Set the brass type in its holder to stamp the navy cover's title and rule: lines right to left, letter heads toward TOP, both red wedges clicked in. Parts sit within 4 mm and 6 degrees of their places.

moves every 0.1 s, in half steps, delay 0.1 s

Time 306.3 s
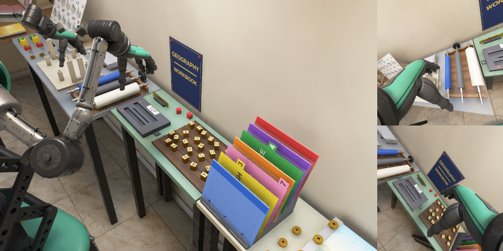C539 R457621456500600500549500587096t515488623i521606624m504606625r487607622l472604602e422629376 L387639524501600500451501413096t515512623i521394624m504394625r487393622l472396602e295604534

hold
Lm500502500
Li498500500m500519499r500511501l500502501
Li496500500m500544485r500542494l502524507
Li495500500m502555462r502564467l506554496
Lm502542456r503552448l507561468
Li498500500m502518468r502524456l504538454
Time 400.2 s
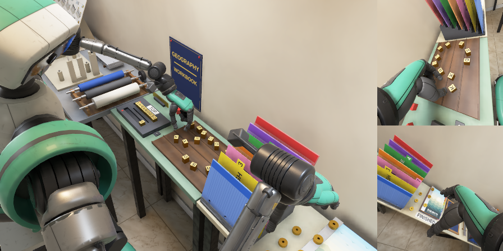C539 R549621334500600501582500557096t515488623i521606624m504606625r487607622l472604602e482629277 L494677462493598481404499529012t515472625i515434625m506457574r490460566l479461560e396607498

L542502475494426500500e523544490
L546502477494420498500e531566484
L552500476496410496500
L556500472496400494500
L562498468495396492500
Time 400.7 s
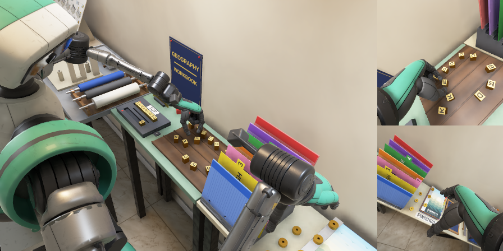C539 R549621334500600500582500557096t515488623i521606624m504606625r487607622l472604602e482629277 L507677456509597476409498458012t515472625i515434625m506457574r490460566l479461560e404616494

L562500466497394492500e615540428
L558504466499402492500e616534414
L550512468500414494500e602530409
L536518475500434496500e574526419
L523516484502454498500e550518438
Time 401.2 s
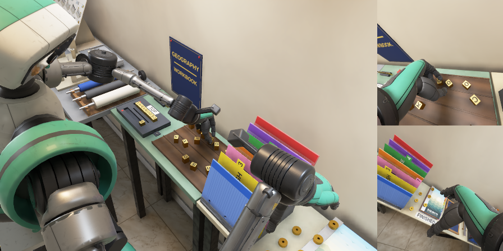C539 R549621334500600500582500557096t515488623i521606624m504606625r487607622l472604602e482629277 L522678448531595490471500404012t515472625i515434625m506457574r490460566l479461560e429625477

L512512493502474498500e528510464
hold
L500502500
hold
hold
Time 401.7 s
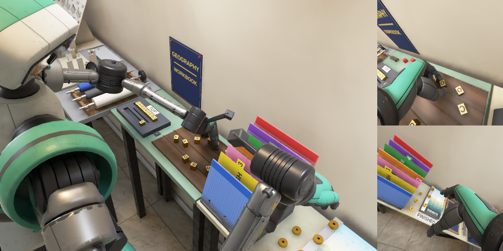C539 R549621334500600501582500557096t515488623i521606624m504606625r487607622l472604602e482629277 L526681447534594498493500400012t515472625i515434625m506457574r490460566l479461560e436628468

L500502506500502500500
L501506514
L501512514
L500518506
L500518500
L500516500t500496500i500502500
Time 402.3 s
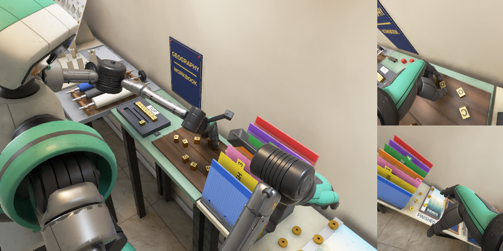C539 R549621334500600501582500557096t515488623i521606624m504606625r487607622l472604602e482629277 L526683449534594497492500400012t515472625i515434625m506457574r490460566l479461560e435629469

Lt500494500i500505500
hold
Lt500494500i500501500
Lt501495498i501505498m500499500r500500499l500500499
Lt501490496i502511496m500500497r500500497l500500497
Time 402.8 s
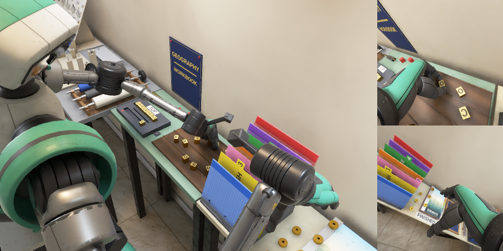C539 R549621334500600501582500557096t515488623i521606624m504606625r487607622l472604602e482629277 L526685449534594497492500400007t515468625i515436626m506457574r490460566l479461560e435630468

Lt501486495i502516495
L500490500m500500497r500500497
L498480500i502514496m500500497r500500497l501500498
L494464502500502500500i502513496m500500497l501499498
L486458505500506500500m500500497r500500497l501499498
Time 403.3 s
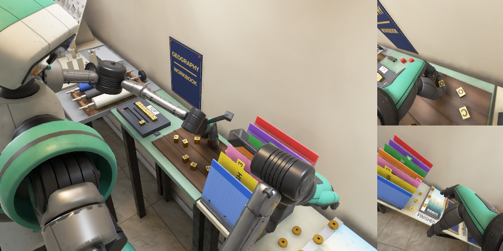C539 R549621334500600501582500557096t515488623i521606624m504606625r487607622l472604602e482629277 L526683449534594497492500400006t515468624i516438625m506456570r490460562l479461556e435629469

L467456516500512500500m500500497r500500497l500500498e469476544
L444462530500518500500e444476564
L415474546498526500500m500500497r500499497l500500498e408480585
L394488558498534500500e374482593
L378496565500540500500m500500497l500499498e348476589
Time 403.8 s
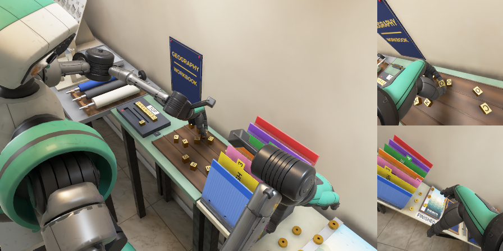C539 R549621334500600501582500557096t515488623i521606624m504606625r487607622l472604602e482629277 L513674455533594492477500403006t515468624i515438625m506456566r490459558l479460553e424624481

L372498565500542502500e329468574
L370500565498544502500m500499498r500499499l500499499e317462551
L370500567498544502500e309454527
L370500567500544500500e308446502
L372500565500542500500r499499499
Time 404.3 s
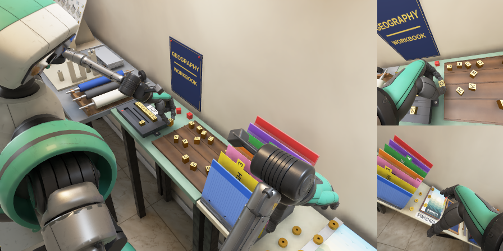C539 R549621334500600501582500557096t515488623i521606624m504606625r487607622l472604602e482629277 L481674472528594481443500418006t515468624i515438625m506455563r490458557l478459551e381616497

L380504563498538500500
L394514556498534500500
L419522544500528500500
L444530530500520500500
L471530516
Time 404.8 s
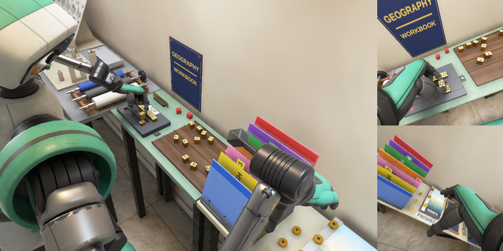C539 R548621334500600501582500557096t515488623i521606624m504606625r487607622l472604602e482629277 L454677484521594474421501438006t515468624i515438625m506455563r490458556l478459551e345604489

L488526507
L498514502
hold
hold
hold
L502500494502500500500
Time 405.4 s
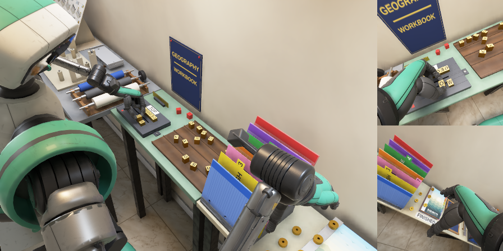C539 R549621334500600501582500557096t515488623i521606624m504606625r487607622l472604602e482629277 L452682486521594473420500440006t515468624i515438625m506455563r490458556l478459551e343604488

L505500490504498500500
L505502492504498500500
L502504498
L500508500
L500510500
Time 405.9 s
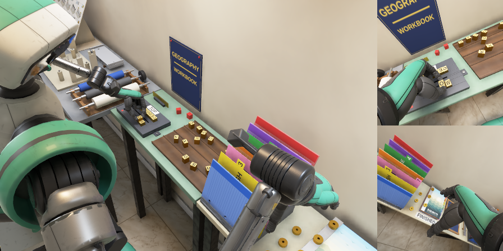C539 R549621334500600501582500557096t515488623i521606624m504606625r487607622l472604602e482629277 L453682485521595475420502439006t515468624i515438625m506455563r490458556l478459551e344604488

L502512498
L502512498
hold
L500502498
hold
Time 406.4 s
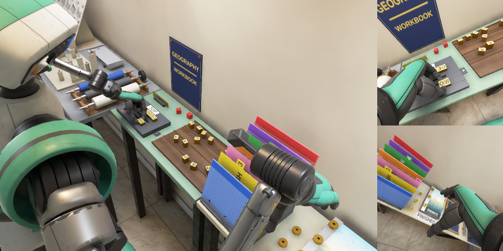C539 R549621334500600501582500557096t515488623i521606624m504606625r487607622l472604602e482629277 L453685484521595475420502439006t515468624i515438625m506455563r490458556l478459551e346605489

hold
hold
Lt501493498i501507498
Lt500499500i500501500
Lt500501500i500499500
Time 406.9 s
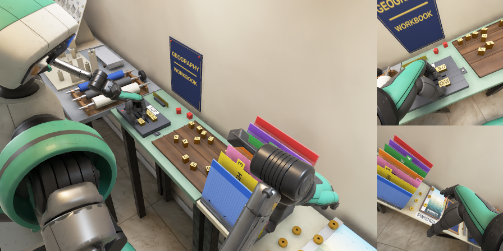C539 R549621334500600501582500557096t515488623i521606624m504606625r487607622l472604602e482629277 L453685484521595475420502439006t515468624i515438625m506455563r490458556l478459551e346605489

Lt500502500i500498500
Lt500502500i500498500
Lt500503500i500497500
Lt500503500m500500501r500500501
Li500499500m500500502r500502503l500501504
Lm500502507r500502506l500501503
Lm500500505r500501504l501503504
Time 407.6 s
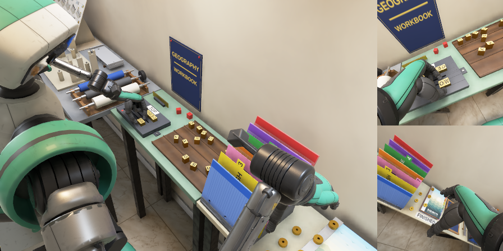C539 R549621334500600501582500557096t515488623i521606624m504606625r487607622l472604602e482629277 L453685484521595475420502439013t514473624i515433625m506455564r490458557l478459552e346605489

L500494500m500500504l501501504
L500486500m500500502r500500502l501501504
L506476496502504500500t501499500i500502500m500500506r500500505l500499503
L513468485502508502500m500500505l500500502
L530466468504518504500m500500502r500500502
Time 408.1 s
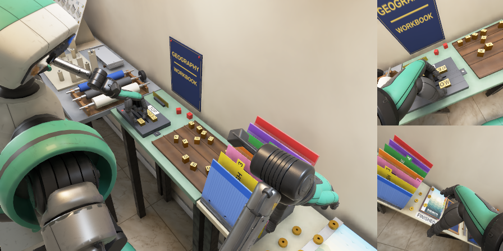C539 R549621334500600501582500557096t515488623i521606624m504606625r487607622l472604602e482629277 L453683484521595475420502440013t514473624i515433626m506457571r490460563l479461558e345605489

L548470448506528506500m500500501r500500501
L565482427508540505500
L578492412512550505500e597530535
L585498402514554505500e619530534
L589498397514556505500e632524527
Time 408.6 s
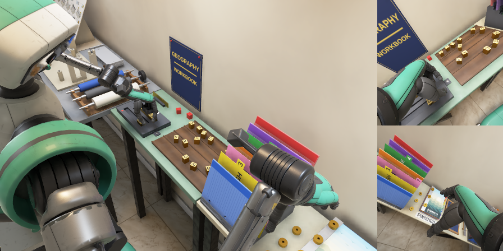C539 R549621334500600501582500557096t515488623i521606624m504606625r487607622l472604602e482629277 L465677470510597477407501464011t515472624i515435626m506457574r490460566l478461559e358609494

L589498395514556503500e635520516
L589498397516556501500
L587500398516556499500
L585500398516556497500
L577504404514552497500e624504467
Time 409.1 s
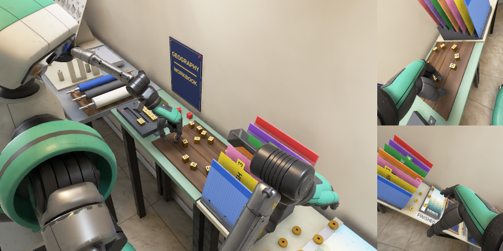C539 R549621334500600500582500557096t515488623i521606624m504606625r487607622l472604602e482629277 L487677444499599490401500513011t515472624i515435626m506457574r490460566l478461559e393614497

L568512415512544495500e606502462
L552516436508534495500
L533516460504522496500
L517512479502512498500
L505506492
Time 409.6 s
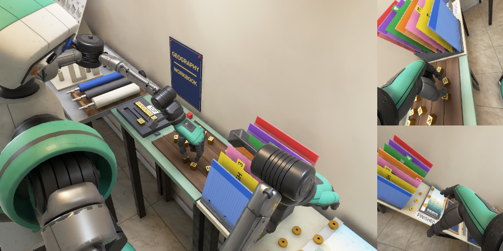C539 R549621334500600501582500557096t515488623i521606624m504606625r487607622l472604602e482629277 L503680426499600500411499546011t515472624i515435626m506457574r490460566l478461559e416616489

hold
hold
hold
L506504498
L510510497
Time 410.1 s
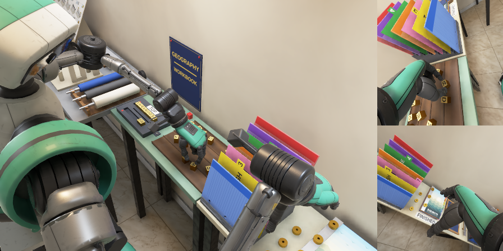C539 R549621334500600501582500557096t515488623i521606624m504606625r487607622l472604602e482629277 L504681425499600500412500548011t515472624i515435626m506457574r490460566l478461559e418616488

L508516497
L502518500
L498518500
L498516500t500497500i500503500
Lt500495500i500505500
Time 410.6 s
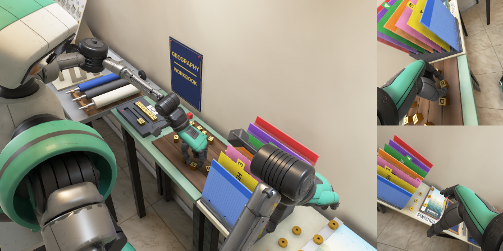C539 R549621334500600501582500557096t515488623i521606624m504606625r487607622l472604602e482629277 L505685424499600500412499548011t515472624i515435626m506457574r490460566l478461559e419618487

Lt500495500i500506500
Lt500499500i500502500
L500500500t500494498i501506498m500500499r500500499
Lt501488496i502511496m500500497r500500497l501500497
L500498500t501485495i502514495
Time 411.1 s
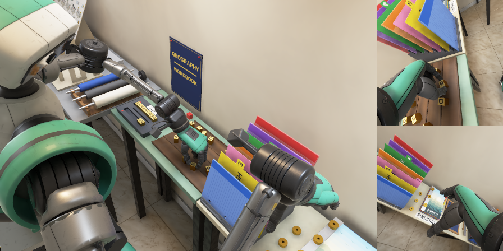C539 R549621334500600501582500557096t515488623i521606624m504606625r487607622l472604602e482629277 L505686424499600500412500548007t515470625i516438626m506457574r490460566l478461559e419619487

L500490500m500500497r500500497
L500478500500498500500t501485495i502514495m500500497r500500497l501499497
L496464504t501486496m500500497
L491456509500494500500m500500497r500500497
L478456526500488500500m500500497r500499497l500500498
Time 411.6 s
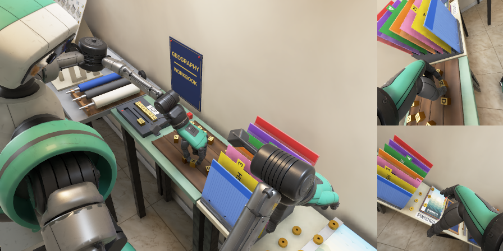C539 R549621334500600501582500557096t515488623i521606624m504606625r487607622l472604602e482629277 L505681425500600500412500547006t515468624i515439625m507456569r490460561l479460555e418617488

L465460541500478500500e454476529
L446472564500468500500m500500497r500499497l500500498e428480535
L431486579500460500500e408488537
L422494592500454500500m500500497r500499498l500499499e394492532
L416500594502452502500e389494524
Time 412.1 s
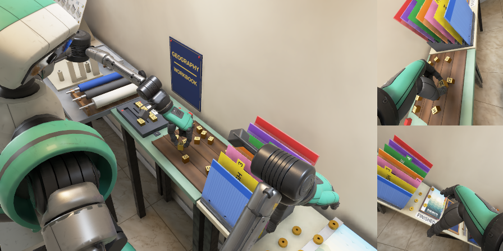C539 R549621334500600501582500557096t515488623i521606624m504606625r487607622l472604602e482629277 L492674439500600500403501523006t515469624i515439625m507456565r490459557l479460552e404613495

L417498596502452502500e389490514
L417500596500452502500t502485496m500499499r499499499l500499499e388488506
L417502596500452502500e390486498
L419500596500452502500
L419498596502452502500
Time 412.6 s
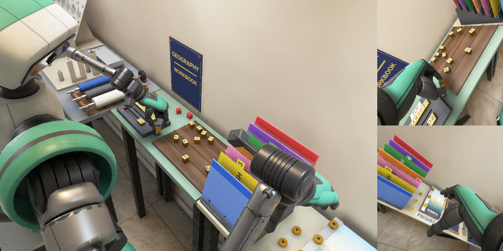C539 R549621334500600501582500557096t515488623i521606624m504606625r487607622l472604602e482629277 L472674463500600500402500481006t515468624i515439625m507455563r490458556l478458551e375610498

L418502594502452502500
L424508588502456500500
L433514577500462500500
L450524558500472502500
L467532538500480502500
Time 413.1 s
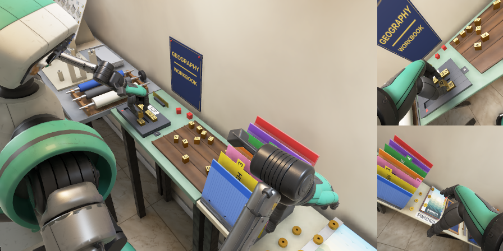C539 R549621334500600501582500557096t515488623i521606624m504606625r487607622l472604602e482629277 L453676485500600500416500446006t515468624i515439625m507455563r489457556l478458551e352606492

L483532521
L493524509500496500500
L498512500
L500504498
hold
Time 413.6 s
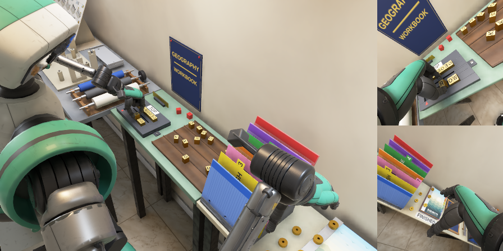C539 R549621334500600501582500557096t515488623i521606624m504606625r487607622l472604602e482629277 L450682489500600500419500441006t515468624i515439625m507455563r489457556l478458551e350606491

L500500500
hold
L502500498502498500500
L506502494502496500500
L506504494
L504504498
L500506500
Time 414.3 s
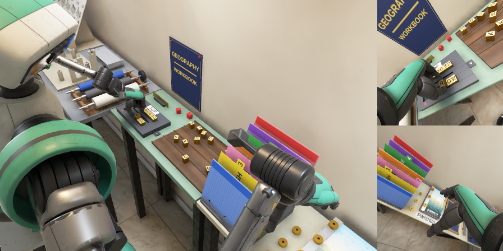C539 R549621334500600501582500557096t515488623i521606624m504606625r487607622l472604602e482629277 L450682488500600501420500440006t515468624i515439625m507455563r489457556l478458551e351607492

L500508500
L500510498
L502512498
L502510496
hold
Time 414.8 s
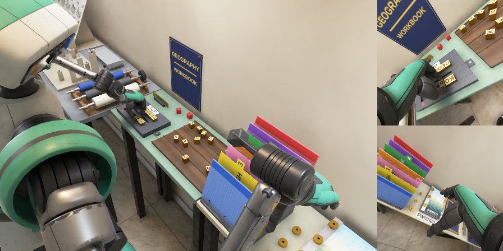C539 R549621334500600501582500557096t515488623i521606624m504606625r487607622l472604602e482629277 L451685488500600501420500439006t515468624i515439625m507455563r489457556l478458551e352608492

hold
hold
L500500500t500493498i501507498
Lt500501500i500501500
Li500499500
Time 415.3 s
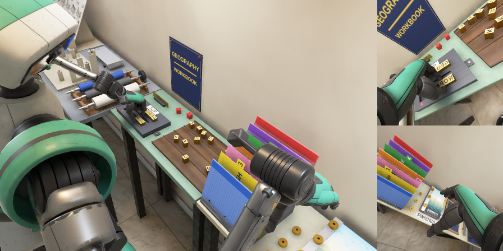C539 R549621334500600501582500557096t515488623i521606624m504606625r487607622l472604602e482629277 L451686487500600501420500439007t515468624i515439625m507455563r489457556l478458551e353608492

Lt500501500i500499500
Lt500502500i500498500
Lt500503500i500497500
Lt501504500i500497500
Lt501502500m500500502r500502502l500501501
Lt500501500m500502507r500502506l501502505
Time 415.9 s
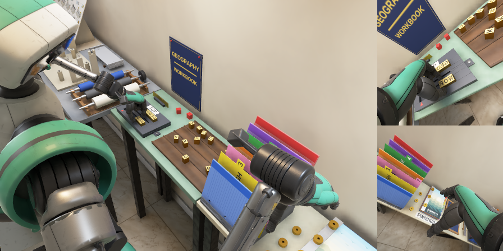C539 R549621334500600501582500557096t515488623i521606624m504606625r487607622l472604602e482629277 L451686487500600501420500439013t515473625i515434626m507455563r489457556l478458551e353608492

Lm500502508r500500505l500501504
L500494500m500501507r500500504l501501503
L500486500m499499504l500500502
L504474498500504500500t500498500i500501500m499499503r500501505l501501505
L511466491500514500500
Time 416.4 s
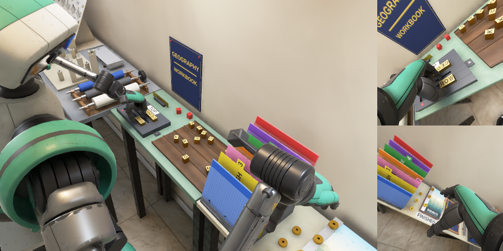C539 R549621334500600501582500557096t515488623i521606624m504606625r487607622l472604602e482629277 L451685487500600501420500439014t515474625i515433626m507457572r490459562l478460556e352608492

L529464480500532500500m500500502r500501503l501501502
L548470467498552500500r500500501l500500501
L567480453498576500500
L582490442498596500500e568506523
L592498435498606500500e592506528
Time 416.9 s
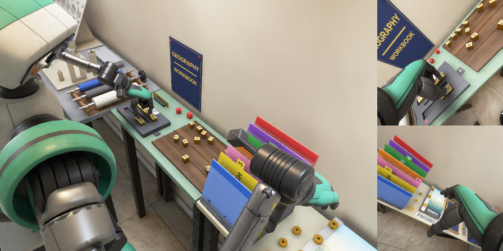C539 R548621334500600501582500557096t515488623i521606624m504606625r487607622l472604602e482629277 L459677481499600500405500470012t515472625i515434626m506457574r490460566l478461560e356608494

L594500435498606498500e612506524
L592502435498604498500
L594500435500606498500
L592504435498606500500
L580512440498596498500
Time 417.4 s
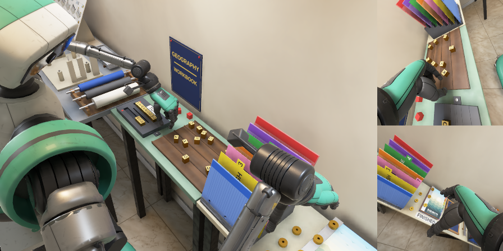C539 R549621334500600500582500557096t515488623i521606624m504606625r487607622l472604602e482629277 L483677465499600501418499557012t515472625i515434626m506457574r490460566l478461560e385611498

L563516451498576498500
L542518467498550498500
L523512480500530498500
L508508493
L502502500
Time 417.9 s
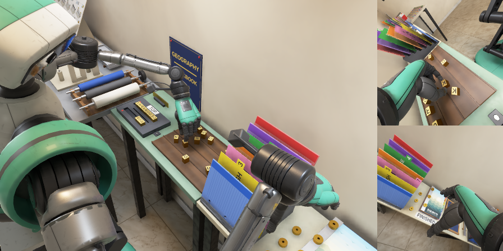C539 R549621334500600501582500557096t515488623i521606624m504606625r487607622l472604602e482629277 L497681454499600500463500593012t515472625i515434626m506457574r490460566l478461560e411618491

L500500502500500500500
hold
hold
L502504494500498500500
L503508492500496500500e504496500
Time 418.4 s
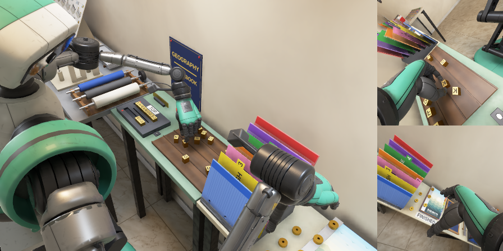C539 R549621334500600501582500557096t515488623i521606624m504606625r487607622l472604602e482629277 L497681454500600500465500594012t515472625i515434626m506457574r490460566l478461560e411618491

L501514492
L502516498
L500518500
L500516500t500497500i500504500
Lt500495500i500506500
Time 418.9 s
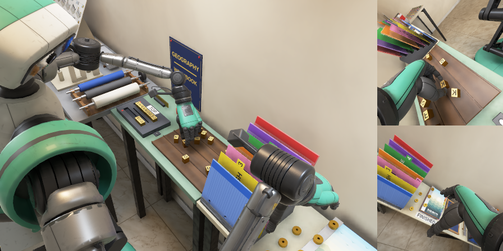C539 R549621334500600501582500557096t515488623i521606624m504606625r487607622l472604602e482629277 L498685453500600500463500593012t515472625i515434626m506457574r490460566l478461560e412619490

L500504500i500506500
Lt500499500i500503500
Lt500494498i501507498m500500499r500500499l501500499
Lt501489497i502512496m500500497r500500497l501500497
L498498500t501485495i502515494
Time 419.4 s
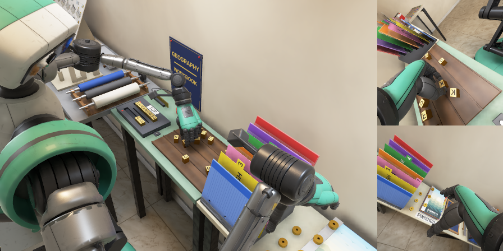C539 R549621334500600501582500557096t515488623i521606624m504606625r487607622l472604602e482629277 L498686453500600500463500593007t515470625i515438626m506457574r490460566l479461559e412619490

L498490500i502514495m500500497r500500497l501500497
L498478502t501484495i502514495m500500497r500500497l501500497
L496464504500496500500m500500497
L491456509500488500500m500500497r500500497l500500498
L473456522502470500500m500500497r500499497l500500498
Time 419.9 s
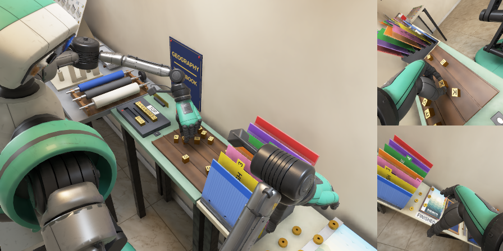C539 R549621334500600501582500557096t515488623i521606624m504606625r487607622l472604602e482629277 L497681453500600500462500592006t515469624i515439625m506456569r490460561l479461555e411618491

L453460537502450500500e410462536
L426472555500426500500m500500497r500499497l500499498
L407486569500406500500
L395494580500394500500m500500497r500499498
L393496580498390500500
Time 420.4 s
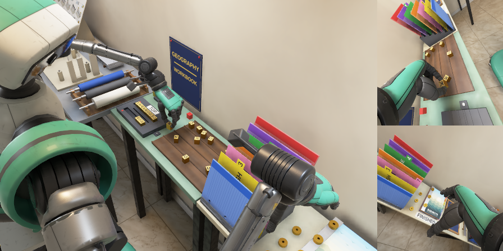C539 R549621334500600501582500557096t515488623i521606624m504606625r487607622l472604602e482629277 L481674466500600501417499556006t515469624i515439625m506456565r490459557l479460552e386610498

L391498580498388500500m500499498r500499499l500499499
L393500580500388502500
L403506575500396502500
L415514568502408502500
L436528553502430502500
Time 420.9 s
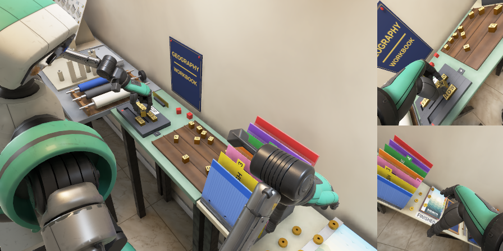C539 R548621334500600501582500557096t515488623i521606624m504606625r487607622l472604602e482629277 L455674485501600499406501467007t515469624i515439625m506455563r490458556l478459551e352605492

L455534537500452502500
L475534520500474502500
L491526509
L498516502
L500506500
